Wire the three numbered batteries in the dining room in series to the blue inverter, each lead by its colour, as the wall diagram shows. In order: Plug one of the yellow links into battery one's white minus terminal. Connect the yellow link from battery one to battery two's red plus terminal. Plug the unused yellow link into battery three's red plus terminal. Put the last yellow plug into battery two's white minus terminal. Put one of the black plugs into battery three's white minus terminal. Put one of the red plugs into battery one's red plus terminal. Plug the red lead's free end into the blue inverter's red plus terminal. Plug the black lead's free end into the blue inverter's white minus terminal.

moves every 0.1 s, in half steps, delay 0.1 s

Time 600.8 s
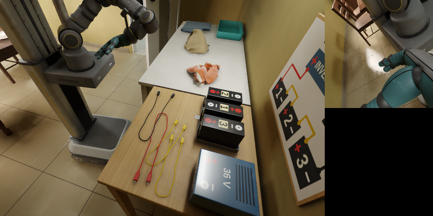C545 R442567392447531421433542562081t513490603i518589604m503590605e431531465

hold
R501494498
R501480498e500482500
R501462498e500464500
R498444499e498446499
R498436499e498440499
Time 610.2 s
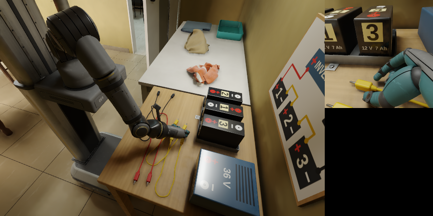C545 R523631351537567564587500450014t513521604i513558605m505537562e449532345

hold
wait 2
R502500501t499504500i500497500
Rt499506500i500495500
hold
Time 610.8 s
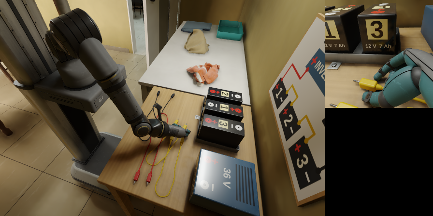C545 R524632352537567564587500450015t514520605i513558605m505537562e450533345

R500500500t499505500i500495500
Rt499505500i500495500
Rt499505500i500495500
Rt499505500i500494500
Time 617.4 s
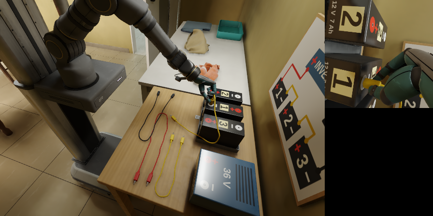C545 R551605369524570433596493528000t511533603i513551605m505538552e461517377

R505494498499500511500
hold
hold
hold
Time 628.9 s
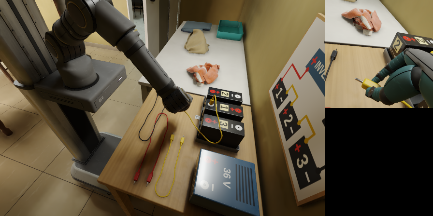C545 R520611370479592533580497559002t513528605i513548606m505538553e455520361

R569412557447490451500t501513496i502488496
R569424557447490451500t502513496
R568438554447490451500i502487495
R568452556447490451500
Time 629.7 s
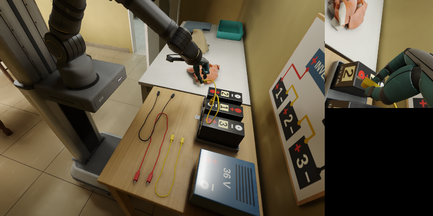C545 R544590386531592475570496571002t513528605i513549606m505538553e447505378

R557526533451492456500t502522491i504478490
R551540520458494460500t502524490i505476488
R536544508471496469500t503526488i506474486
R522542501482496479500i505474486
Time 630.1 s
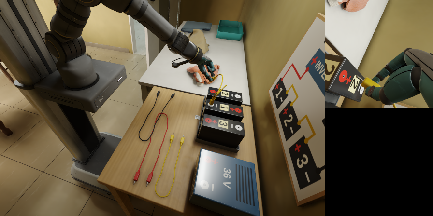C545 R555593391553571454566500575002t514529604i513549606m505538553e453512372

R511528497t502524490i504477489
Rt501516494i503485494m500500499
Rt501513496i502488496
hold
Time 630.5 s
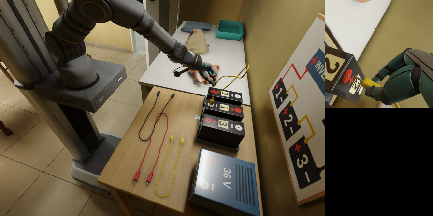C545 R558598391560562449565501576002t513529604i514548606m505538553e458519367

Ri501487495
hold
hold
hold
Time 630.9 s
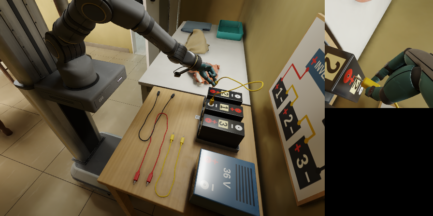C545 R558598391560562449565500576002t513529605i514549606m505538552e458519367

R499498497
hold
hold
hold
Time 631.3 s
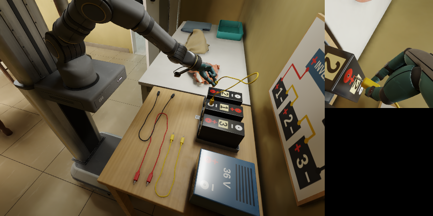C545 R558598391560562449565501576002t513529605i514549606m505538552e458519367

hold
Rt503513495
hold
hold
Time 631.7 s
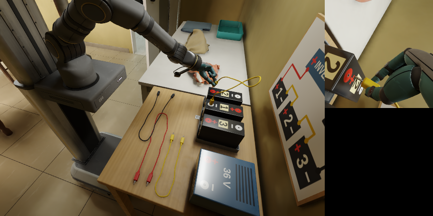C545 R558598391560562449565501576002t513529605i514549606m505538552e458519367

hold
hold
R497504501489500483500
R496510503478500465500e517536477
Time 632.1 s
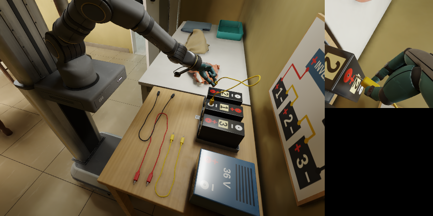C545 R558598391560562449565501576002t515529604i514549606m505538552e458519367

R494516506471500453500e527552478
R494516506471500453500e530556486
R494510506479500464500e523542494
Rt501515495i502484494m500500501
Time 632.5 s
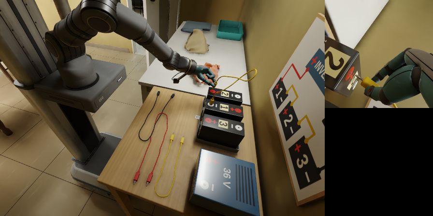C545 R558599391570541442565498576002t515529604i514549606m505538552e461525364

Rt500513496i501487495
hold
hold
R501504498493500505500t501513496
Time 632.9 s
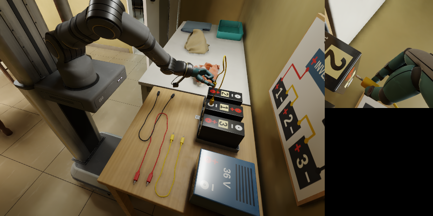C545 R557600392573532440564496577002t515528604i513549606m505538553e463529364

R503508499486500509500
R502510501
R500510500491500504500
R498512499
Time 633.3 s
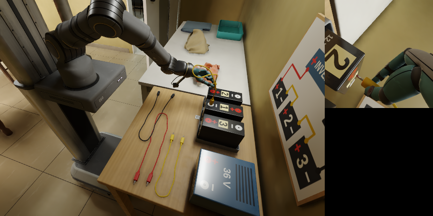C545 R558601392572531438564502577002t515528605i513549606m505538553e463528366

R499514497
hold
hold
hold
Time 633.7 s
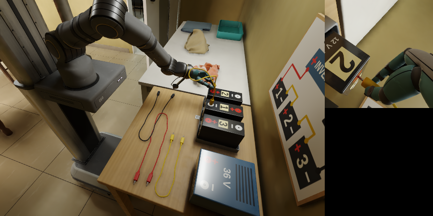C545 R558603392572530438564504577002t514528605i513549606m505538553e464529366

Rt501516495i503485494
Rt501518493i503482492
Rt502521492i504480491
R499506497t503528487i504471484
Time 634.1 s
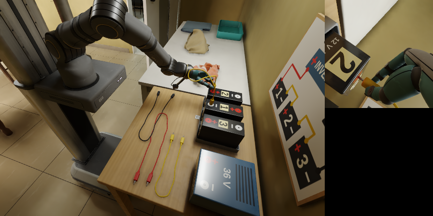C545 R558603392572530438564504577002t514529605i516549606m505538553e464529366

R498514495503500499500t503531483i501467479
R497520494504500497500t504533482i506466479
R496524495506500497500i508467479
R497530494t506532482
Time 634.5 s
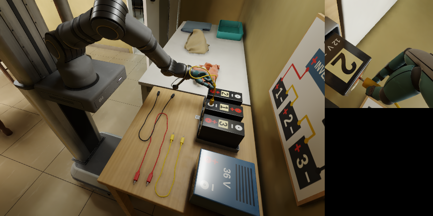C545 R557604392573530438564503577001t513530604i513549606m505538553e465530366

R498530490505500498500
R498532490
R495530493t507532482
R496520495
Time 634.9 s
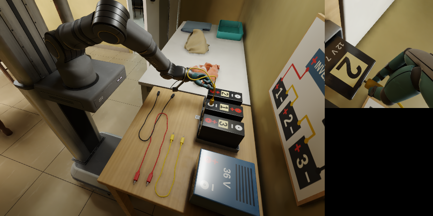C545 R557606392574529439564499577000t509531603i513550606m505538553e466533365

R499508497500502504500e499502497
R503500499496502507500
R503496499494502508500
R503496499494500508500
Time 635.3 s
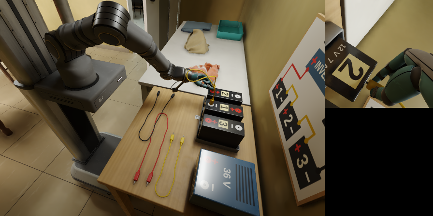C545 R557607392573529439564499577000t507532603i513550606m505538553e466533365

hold
hold
Rt507531482
R501500498499500502500
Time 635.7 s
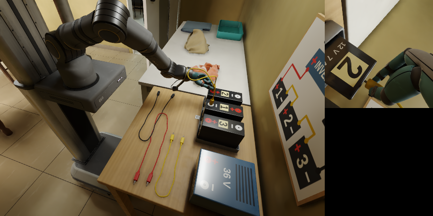C545 R557606392572530438564503577000t509531603i513550606m505538553e465532366

hold
hold
R500500500
hold
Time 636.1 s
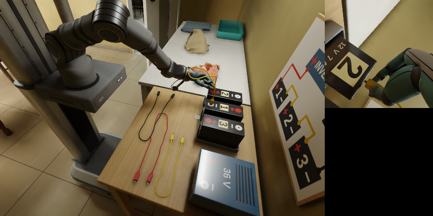C545 R557606392572530438564504577000t508531603i513550606m505538553e465531366

hold
hold
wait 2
R497508496502500496500t507533481i508464477
R497516494505500496500t507534480i508463476
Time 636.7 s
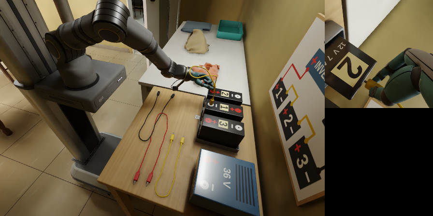C545 R557606392572530438564503577000t508531603i513550606m505538553e465532366

R498526492507500495500
R497532489506500497500i508463475
R495532493
R494530494t513533481
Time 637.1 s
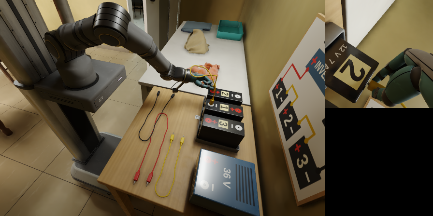C545 R557608392574529439564498577000t503533602i513550606m505538553e466534365

R496524498497502505500
R501522498496502507500
R503520495
R500518491500500504500
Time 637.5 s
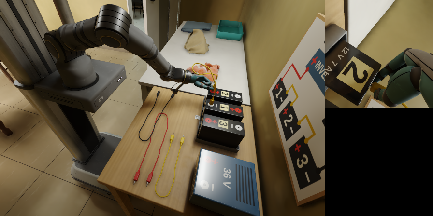C545 R557608392573528438565499576000t501532602i513550606m505538553e467535365

R499510493
R500500496499500506500
R501496498495500509500
R501494498493500510500
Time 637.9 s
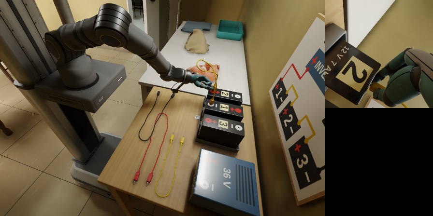C545 R557608392574529439564499577000t502532602i513550606m505538553e466535365

R500496500
hold
hold
hold
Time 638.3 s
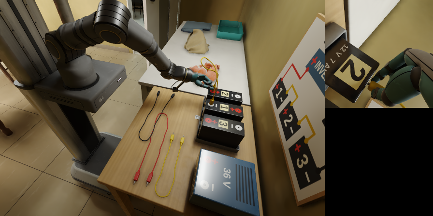C545 R557607392573530438564503577000t505531603i514550606m505538553e466532366

R501500498
Re500502496
Rt511534480i507463476
hold
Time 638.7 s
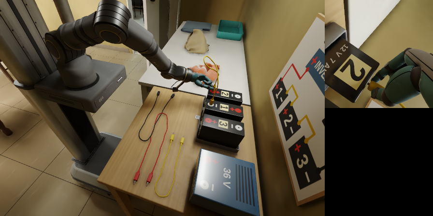C545 R557607392573530438564503577000t505531603i514549606m505538553e466532366

hold
hold
hold
hold
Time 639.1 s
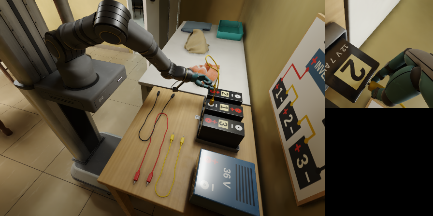C545 R557607392573530438564503577000t504532603i514550606m505538553e466533365

R501498498t509528486i506469482
R501496498t503512496i502487495
R501494498t500499500i500501500
R501492498t500499500
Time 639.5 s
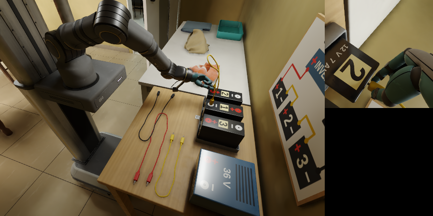C545 R558607392572530438564503577002t504530603i514550606m505538553e466532365

R501492498t500499500i499502500
R500492500499500502500t500499500i500502500
Rt501496500i500505500m500500501
R498496499t504492500i499506499m500498503
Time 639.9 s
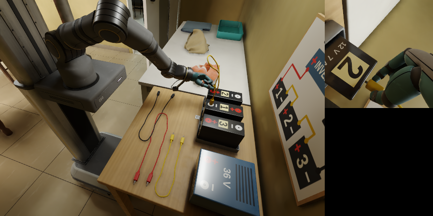C545 R558606392572530438564504577005t505528603i514553606m505538553e466532366

R498492499501500498500t507493501i499504500m500500505
R499486497504500497500t506496501i499502500m500500505
R499478497505500496500t504499501m500500505
R497474496505500496500m500499504
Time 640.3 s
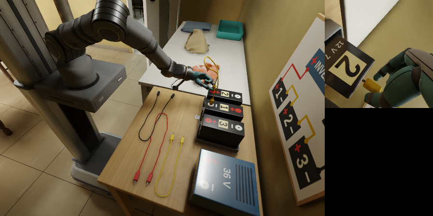C545 R558604392573530438564502577014t511521604i513558606m505537559e465530365

R497478496m500499503
Rt501501500m500500502
hold
hold
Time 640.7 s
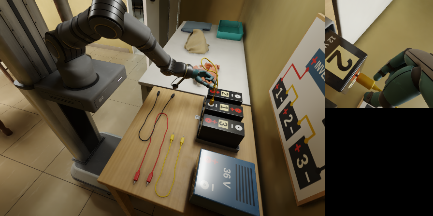C545 R557602392573530439564501577013t512521605i513558606m505536562e464529365

hold
Rt500505500i500493500
hold
Rt500505500i500493499
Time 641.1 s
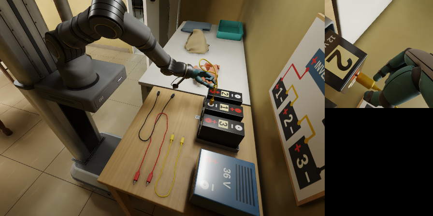C545 R557602392573530439564500577010t512523605i513555606m505537562e464529365

Rt501505500i501492499
Rt500504500i500496500
Rt500504500i500499500
Rt501507498i502491497
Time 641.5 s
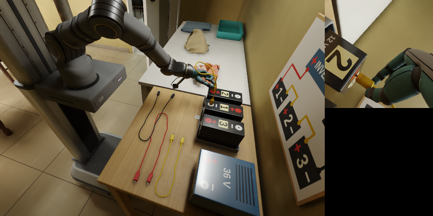C545 R557602392573530439564500577003t513527605i513550606m505537562e464529365

Rt502516494i503482492m500500497
Rt503523490i505475488
hold
Rt503523490i505476488m500500497
